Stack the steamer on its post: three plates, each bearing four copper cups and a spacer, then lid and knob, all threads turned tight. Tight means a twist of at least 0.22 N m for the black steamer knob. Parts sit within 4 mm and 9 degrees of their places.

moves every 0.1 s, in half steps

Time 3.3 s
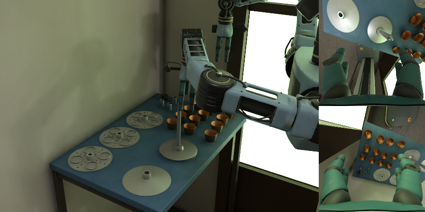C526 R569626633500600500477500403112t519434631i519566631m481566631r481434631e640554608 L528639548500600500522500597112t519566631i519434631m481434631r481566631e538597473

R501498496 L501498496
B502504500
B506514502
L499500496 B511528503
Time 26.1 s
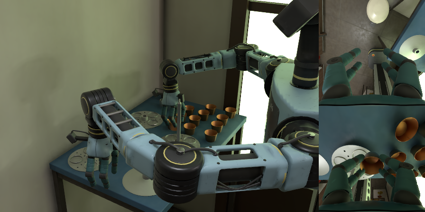C526 R516680580512599492560499580030t519477631i519523630m481525631r481475630e586616594 L464653456500600500519500598049t519533631i519468631m481468631r481532631e512605396

R473520429498540499500
R487532460498524501500
R495536482
R500530494t499504499i500494499m500492498r500507499
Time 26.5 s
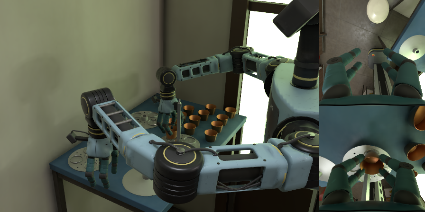C526 R513685573510599490570500571030t519477631i519523630m481525631r481475630e583618593 L464653456500600500519500598049t519533631i519468631m481468631r481532631e512605396

hold
hold
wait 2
Rt500503499i500495499m500494499r500506499
R501500496502500499500t500501500i500498500m500498500r500502500
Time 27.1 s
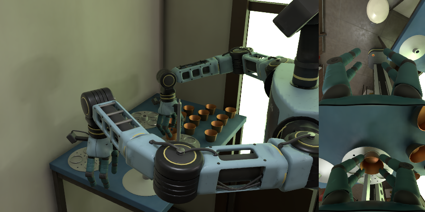C526 R513687573510599490570500571031t519476631i519524631m481525631r481475631e582619593 L464653456500600500519500598049t519533631i519468631m481468631r481532631e512605396

Rt500499500i500501500m500501500r500499500
R501498496t500497500i500503500m500503500r500497500
R502484499500500500500t500495500i500505500m500505500r500495500
R505468504500498500500t500486500i500515500m500514500r500486500
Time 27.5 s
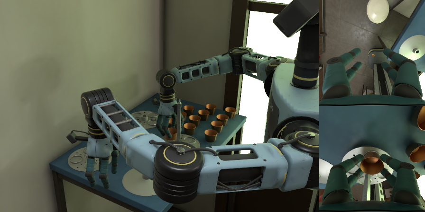C526 R513686573511599490570499571037t519473631i519527631m481528631r481472631e582619593 L464653456500600500519500598049t519533631i519468631m481468631r481532631e512605396

R519452520500488500500t500488500i500512500m500511500r500489500
R535446544500476500500m500507500r500493500
R556458576500460500500
R572476599500446500500
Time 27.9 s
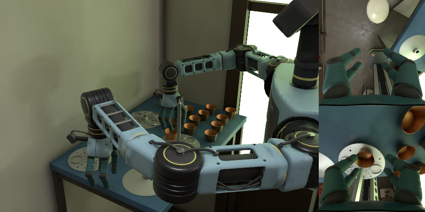C526 R517679579511599491563500578060t519462631i519538631m481538631r481462631e587616594 L464653456500600500519500598049t519533631i519468631m481468631r481532631e512605396

R584492615500438500500
R591502622501434498500
R592510624502432499500
R592516622502432499500
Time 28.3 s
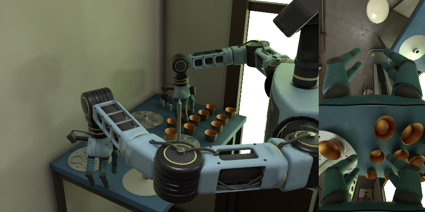C526 R530679597513599495533500594061t519461631i519538631m481538631r481462631e599612596 L464653456500600500519500598049t519533631i519468631m481468631r481532631e512605396

R592520622502432499500
R591522622502432501500
R592524622502432501500
R592526622502432499500
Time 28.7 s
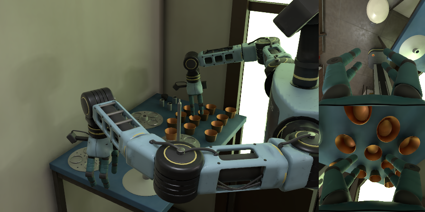C526 R544683617513599500497500600061t519461631i519538631m481538631r481462631e608609596 L464653456500600500519500598049t519533631i519468631m481468631r481532631e512605396

R592526622502432499500
R589524619502432499500
R577522605502440501500
R564516584502452501500
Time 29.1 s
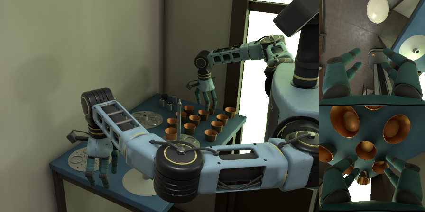C526 R557687636513599505462500592061t519461631i519538631m481538631r481462631e612608595 L464653456500600500519500598049t519533631i519468631m481468631r481532631e512605396

R541510552502468501500
R523504526
hold
R504498501
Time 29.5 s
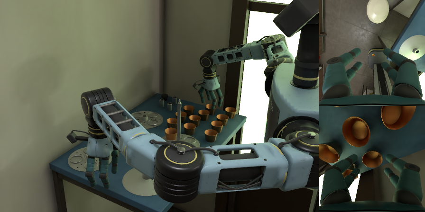C526 R562689643512599507449500586061t519461631i519538631m481538631r481462631e613608595 L464653456500600500519500598049t519533631i519468631m481468631r481532631e512605396

hold
R501498498
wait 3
R499498498
hold
hold
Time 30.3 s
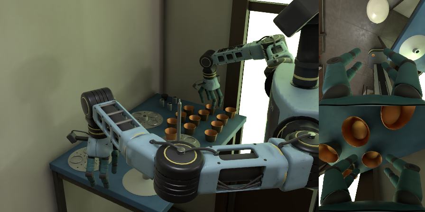C526 R562689644512599507449500586061t519461631i519538631m481538631r481462631e613608595 L464653456500600500519500598049t519533631i519468631m481468631r481532631e512605396

hold
hold
R501518496t500512500i500488500m500488500r500512500
R501536496
R502542499t500512500i500488500m500488500r500512500
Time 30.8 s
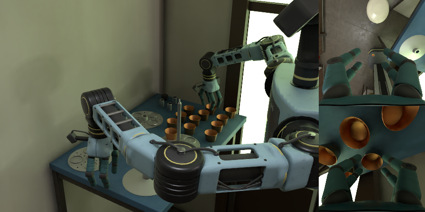C526 R562692643512599507449500586041t519472631i519529631m481529631r481471631e612608595 L464653456500600500519500598049t519533631i519468631m481468631r481532631e512605396

R502532499t500502500i500497499m500497499r500503499
R502516499500500500500t500504499i500493498m500492498r500508498
Rt500507498i500488497m500488497r500512497
Rt500505499i500492499m500491498r500509498
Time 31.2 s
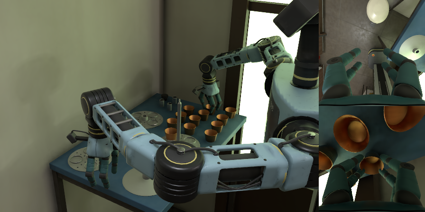C526 R562695644512599507449500586033t519475630i519524630m481524630r481475630e611609595 L464653456500600500519500598049t519533631i519468631m481468631r481532631e512605396

R501494498
R501466498m500494499
R500434494500498500500
R495416467500488500500e537482495
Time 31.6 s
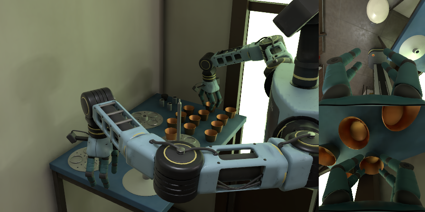C526 R562690643512599507449500586033t519475630i519525631m481525631r481476630e612608595 L464653456500600500519500598049t519533631i519468631m481468631r481532631e512605396

R486418435500474500500t500504499i500493498m500492498e545478491
R478442399500458500500t500505499i500491498m500491498r500509498e547486489
R471466374501448498500i500490497m500490497r500510497e541484487
R467486360500440500500t500506499i500490497m500489497r500511497
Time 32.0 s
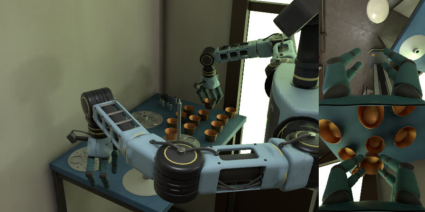C526 R558681629510599510432499573032t519475630i519524630m481524630r481476630e620605593 L464653456500600500519500598049t519533631i519468631m481468631r481532631e512605396

R465494354498438499500
R464496351498436499500m500490497
R466496350498436499500
R466498350498436499500
